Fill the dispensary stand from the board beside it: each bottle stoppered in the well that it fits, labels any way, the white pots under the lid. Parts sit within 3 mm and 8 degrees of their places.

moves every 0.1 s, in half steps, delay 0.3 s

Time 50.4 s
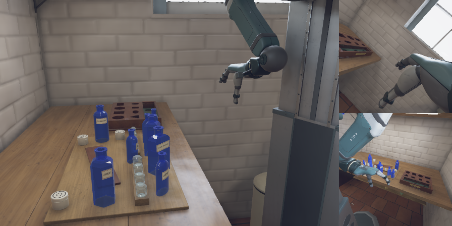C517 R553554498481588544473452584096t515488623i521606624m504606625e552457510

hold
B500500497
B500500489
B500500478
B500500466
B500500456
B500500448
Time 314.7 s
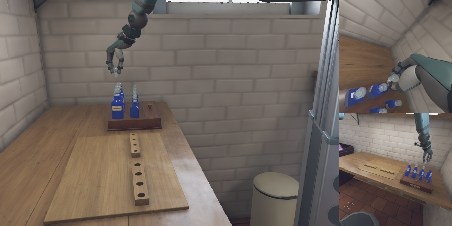C517 R442541543496600503420495560015t515530624i524559625m506560625e512420495

R501536528
R501524513
R501512506
R501504502501500502500
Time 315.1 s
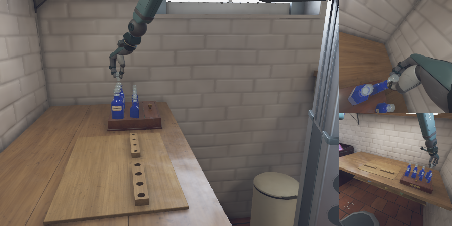C517 R441548558497600502424496565015t515530624i524559625m506560625e514435500

hold
hold
R500502500t501517495i499491497
R501504502t501518494m500493497
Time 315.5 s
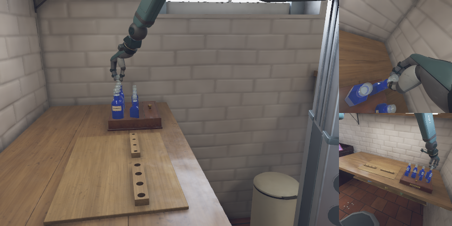C517 R441552560496600503425495566015t515530624i524559625m506560625e515439501

R501506502
R501508502t502518494i498491497
R500510500500500500500
R500512500m499492497
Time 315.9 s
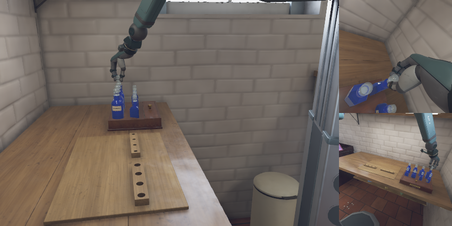C517 R441552560496600503425495566014t515530624i525559625m506560625e515440501

R500514500
R500514500
hold
hold
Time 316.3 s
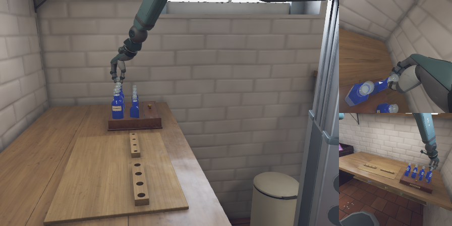C517 R441554560496600503425495566014t515531624i525559625m506561625e515442501

hold
hold
R502518499t503528489i497485494m500487494
R502530499t505537482i496480491m499483491
R503538498t505538481m499482491
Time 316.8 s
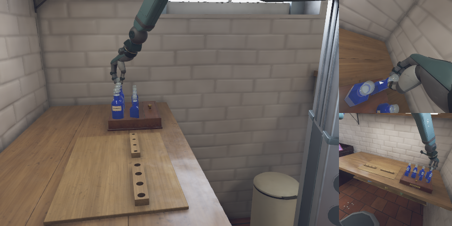C517 R441555560496600503425495566014t515531624i524559625m506560625e515444501

R503540498i494482492
R502536499i493487494
Rt505535483
R504532500t505533484m500483492
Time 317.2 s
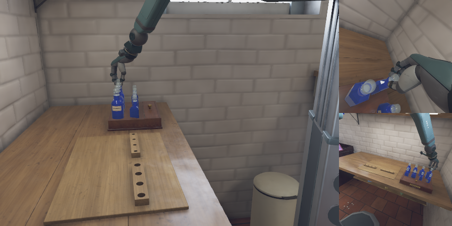C517 R441557560495600504425494566009t515533623i527553623m505560624e515446500

hold
Rt503525490i496489495m500487494
R503524498t501509498i498496499m500495499
R502516496t500499500i500501500m500501500
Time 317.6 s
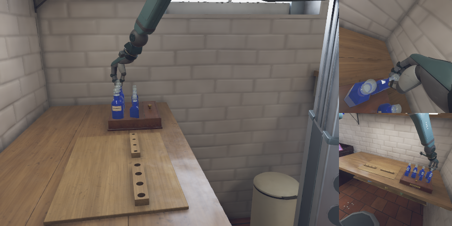C517 R441558561495600505425493566010t515533623i526555624m505561624e516447500

R503508498t500497500i500503500m500503501
R503502498t500496500i500505500m500505501
Rt501486500i501517500m500514500
R502500499t501485500i499521500m501516500
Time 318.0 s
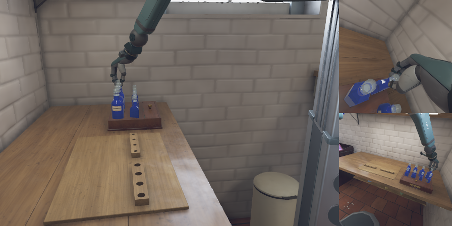C517 R441558561495600504425494566012t514532623i526556624m505562624e516447501

R500498500t501491501i498515501m501508501
Rt500498501i497505501m501500501
Ri499499501
Rt500502500
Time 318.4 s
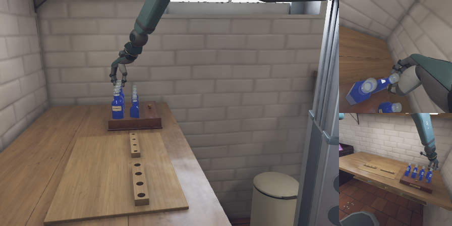C517 R442558560496600503425495566037t515521623i527570624m506575625e515446501

Rt500495500i500505500m500505500
R500492500t500491500i500509500m500509500
R501480497
R506462494
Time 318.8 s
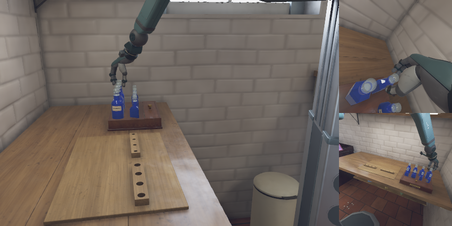C517 R442558560496600503425495566041t515519624i524575626m506575625e515445501

R514448489
R529442478499500498500m500501500
R544446464
R557456451
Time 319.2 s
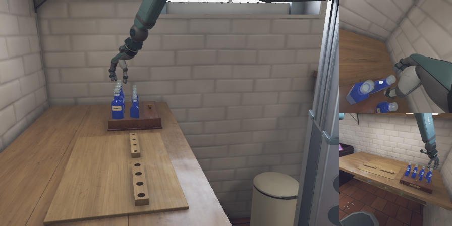C517 R442552560496600504425495566059t515510624i524584626m507584625e515440501

R566468443498500497500
R573478439
R576482437496502498500
R578484436496502498500
